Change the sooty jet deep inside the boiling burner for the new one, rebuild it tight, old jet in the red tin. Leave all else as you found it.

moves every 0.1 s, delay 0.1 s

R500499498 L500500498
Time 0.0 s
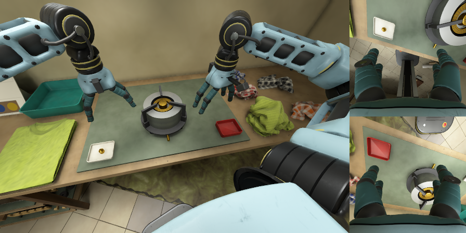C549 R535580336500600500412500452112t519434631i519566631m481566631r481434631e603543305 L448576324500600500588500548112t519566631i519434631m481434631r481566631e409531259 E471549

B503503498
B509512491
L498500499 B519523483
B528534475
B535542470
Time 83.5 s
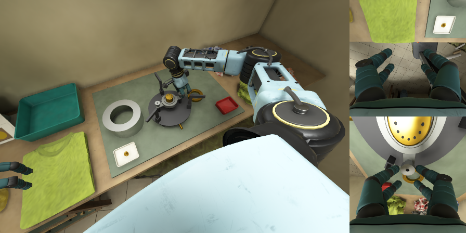C559 R512635370526597504462507592031t519476631i519523631m481522631r481478630e566568334 L399590252502600501589498546062t519539631i519461631m481461631r481539631e386549177 E466559

R500499489503576496500
R499499489503576495500
R496499491503576495500
R495499493503572495500t500505500i500494500m500495500r500505500
R496500495502551497500
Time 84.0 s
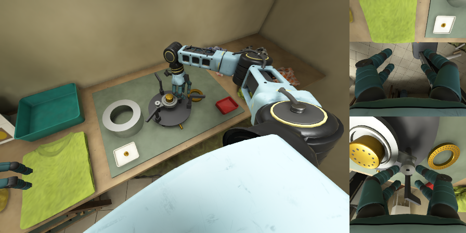C559 R511635365522595479565502576030t519476631i519523631m481523631r481476631e562571334 L399590252502600501589498546062t519539631i519461631m481461631r481539631e386549177 E466559

R499500497501528498500t500505500m500495500r500505500
Rt500503499i500494498m500495499r500505499
Rt500511496i500481493m500485494r500516494
Rt500518492i500471486m500475488r500525487
R501499499500496501500t500518492r500522488
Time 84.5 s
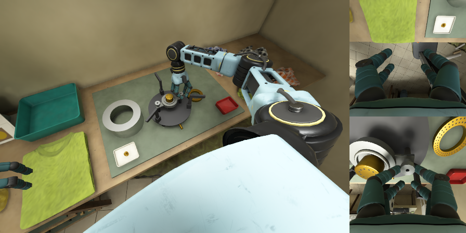C559 R510635364516595473587499549022t519481631i519519631m481511628r481490628e563572333 L399590252502600501589498546062t519539631i519461631m481461631r481539631e386549177 E466559

R503499501499475502500t500518493i500472487m500487494r500513494
R505499503499452503500t500516494i500474488m500490496r500510496e496494503
R505499506498434504500i500475489m500491496r500509496e496492503
R505499507497426504500t500515495i500476490m500492496r500508496
R503499508497424504500t500513496i500478491m500494497r500506497
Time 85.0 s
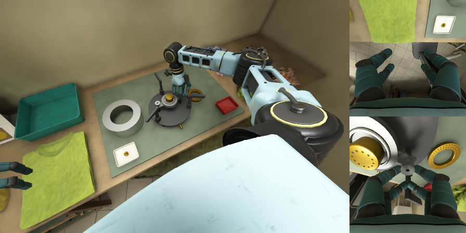C559 R512635366525595483550503587021t519481630i519519631m481506627r481494627e562571334 L399590252502600501589498546062t519539631i519461631m481461631r481539631e386549177 E466559

R501500508497424504500i500480492m500495498r500505498
R499500508497424505500t500512496i500481493m500497499r500503499
R497500508497424505500t500511497i500483494m500498499r500502499e516491498
R495500507496424504500t500510497i500484494m500499499r500501499
R494500505497424504500t500509497i500486495m500500499r500501500
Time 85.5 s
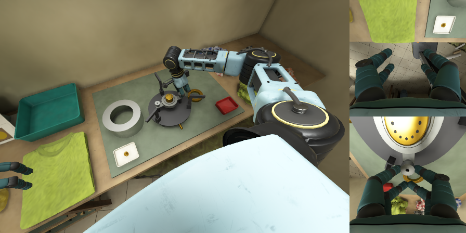C559 R512636370523597508445506583022t519481631i519519631m481507627r481494627e566568333 L399590252502600501589498546062t519539631i519461631m481461631r481539631e386549177 E466559

R493500503497424504500m500501500r500499500
R492500501497424504500i500487496m500501501
R492499499497423504500
R491499498497423504500i500486495m500499500r500501500
R492499496497424504500e513494495
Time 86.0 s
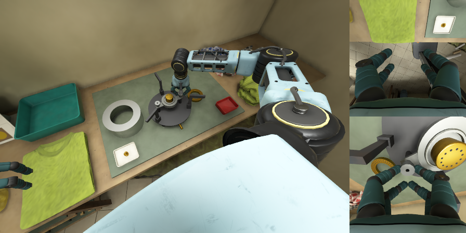C559 R508636372501598518401503488022t519481631i519519631m481508628r481493627e575565331 L399590252502600501589498546062t519539631i519461631m481461631r481539631e386549177 E466559

R493499495498432504500t500507498i500488496e509494497
R498499497499473502500t500502499i500496499e504495499
R503499500501520499500t500499500i500501500m500502500r500498500
R507499502502556497500t500497500i500503500m500504500r500496500
R508499502503571496500t500495500i500505500m500506501r500494500
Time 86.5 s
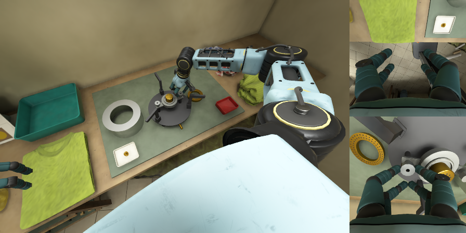C559 R506636371491599514416500446025t519479631i519521632m481509628r481492627e578563330 L399590252502600501589498546062t519539631i519461631m481461631r481539631e386549177 E466559

R509499501503575496500
R510499499503576495500t500499500i500502500m500506501r500494501
R509499497503576495500m500507501r500492502e477506508
R509499495503576495500i500499500m500508502r500492503e477506507
R507498493504576495500m500507502r500493502e478506506
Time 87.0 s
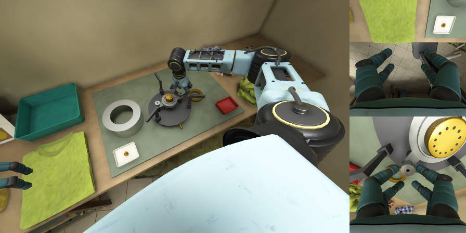C559 R510636372515598515413506548032t519476631i519525632m481517629r481483629e571566332 L399590252502600501589498546062t519539631i519461631m481461631r481539631e386549177 E466559

R506498492504576495500i500499499e479507505
R504499491504577495500r500497501e480508504
R502499490503576495500r500498501e484508502
R500499489503576496500r500498501e488507501
R499499490503576496500m500501500e492507500
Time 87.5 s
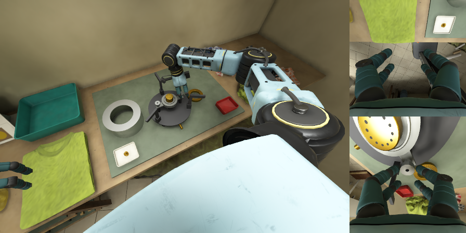C559 R512635368528596493505506600031t519476631i519524631m481523631r481477631e563569334 L399590252502600501589498546062t519539631i519461631m481461631r481539631e386549177 E466559

R497499491503576495500e496506499
R495500492503572495500e500506498
R496500494502552497500
hold
hold
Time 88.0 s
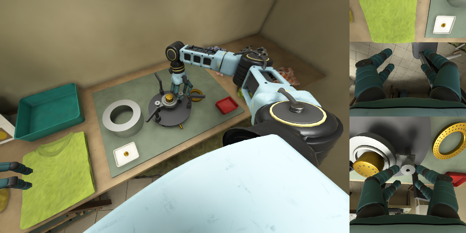C559 R510635364516595474585500553031t519476631i519524631m481524631r481476631e562571334 L399590252502600501589498546062t519539631i519461631m481461631r481539631e386549177 E466559

R501499499500502500500
hold
hold
Rt500505500i500496500m500496500r500505500
hold
Rt500505500i500496500m500496500r500505500
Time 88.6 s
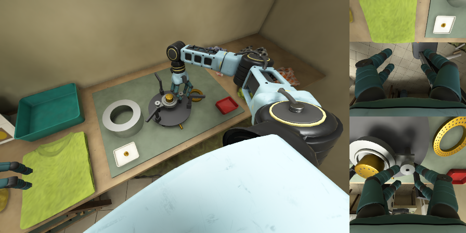C559 R510635364515595473587500549027t519479631i519522631m481522631r481478631e563571333 L399590252502600501589498546062t519539631i519461631m481461631r481539631e386549177 E466559

Rt500499500i500501500m500496500r500504500
Rt500508497i500489496m500490497r500511496
Rt500516494i500477491m500479491r500522490
Rt500521491i500469485m500473486r500528485
Rm500480489r500520488
